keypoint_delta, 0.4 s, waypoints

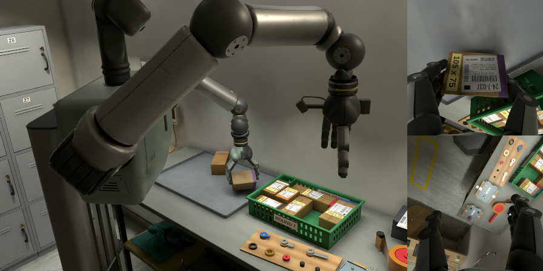R 280 392 804, 0 100 0, 18 0 98, 126, tips 0 -75 145, 23 74 147, 0 74 147, -23 74 147. L 112 795 1473, 2 99 -10, 100 -1 5, 97, tips 0 58 145, 23 -56 147, 0 -56 147, -23 -56 147. Base. Camera 869, -3 37 93, 100 7 0

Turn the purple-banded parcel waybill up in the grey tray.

R500500500501501501501500501 L496512449489489586519487618t500488502i500509501m500508501r500508501 B500500500
